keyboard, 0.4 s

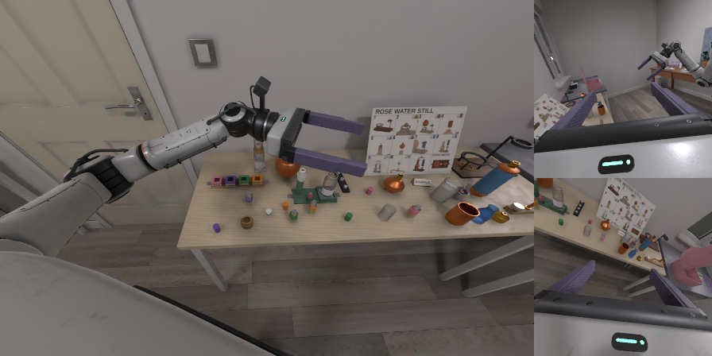R 573 284 -2, 27 55 79, 91 -41 -2, 128. L 175 204 287, 94 4 -33, -33 1 -94, 128. Base. Head 20 46. Camera 1341, 0 72 70, 100 0 0

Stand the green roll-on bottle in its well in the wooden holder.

L> d10 f5 w32 k5 q17 l8
